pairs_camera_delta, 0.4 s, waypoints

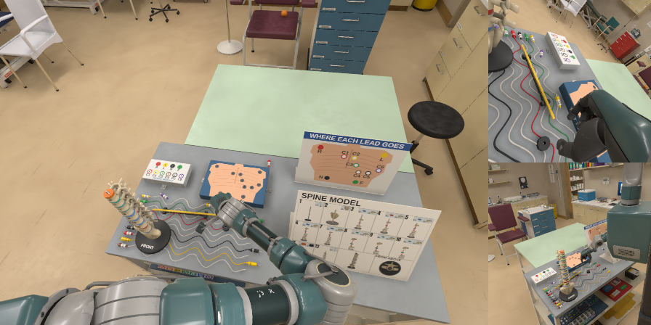R -87 195 920, 4 58 81, -49 -69 53, 22, tips 15 21 124, 15 73 125, 7 43 74, -10 40 66, -22 39 59. Base. Camera 969, -5 -58 -82

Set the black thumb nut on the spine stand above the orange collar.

position x=+27 y=+40 z=+35 rotation rx=+1.3 ry=+5.3 rz=+8.1 thumb thumb_x=+0 thumb_y=+0 thumb_z=+0 index index_x=+0 index_y=-1 index_z=+0 middle middle_x=+0 middle_y=+1 middle_z=+0 ring ring_x=+0 ring_y=+0 ring_z=-1 little little_x=+1 little_y=+0 little_z=+0
